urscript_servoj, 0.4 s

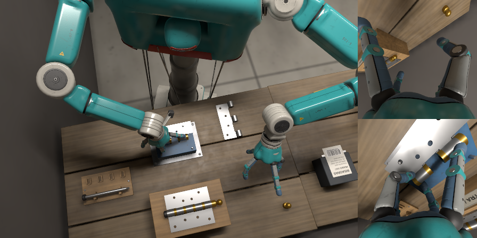R joints 76 22 -96 90 79 -61 63, 382 -23 940, -3 10 -99, 93 37 0, 18, tips 0 -15 123, 84 0 118, 0 17 123, -76 0 122. L joints 50 74 -69 127 35 -68 12, 459 327 1055, 59 7 -81, -37 91 -19, 99, tips 0 56 123, 94 0 110, 0 -56 123, -94 0 110. Torso joints 620. Base. Camera 619 85 1943, -32 -6 -95, -17 99 0
servoj([1.3245, 0.3925, -1.6727, 1.5739, 1.3874, -1.0573, 1.1022]) # right
rq_move(218) # right
set_thumb([0.000, -0.015, 0.123]) # right
set_index([0.084, 0.000, 0.118]) # right
set_middle([0.000, 0.017, 0.123]) # right
set_ring([-0.076, 0.000, 0.122]) # right
servoj([0.8705, 1.2969, -1.2050, 2.2139, 0.6116, -1.1804, 0.2130]) # left
rq_move(56) # left
set_thumb([0.000, 0.056, 0.123]) # left
set_index([0.094, 0.000, 0.110]) # left
set_middle([0.000, -0.056, 0.123]) # left
set_ring([-0.094, 0.000, 0.110]) # left
set_torso([0.620])
set_base([0.000, 0.000, 0.0000])

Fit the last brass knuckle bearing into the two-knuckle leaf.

servoj([1.3202, 0.3826, -1.6760, 1.5631, 1.3832, -1.0576, 1.1029]) # right
rq_move(248) # right
set_thumb([0.000, -0.007, 0.119]) # right
set_index([0.085, 0.000, 0.118]) # right
set_middle([0.000, 0.004, 0.117]) # right
servoj([0.8702, 1.2973, -1.2049, 2.2128, 0.6122, -1.1787, 0.2123]) # left
rq_move(57) # left
set_index([0.097, 0.000, 0.108]) # left
set_middle([0.000, -0.057, 0.123]) # left
set_ring([-0.097, 0.000, 0.108]) # left
set_base([0.000, 0.000, 0.0003])
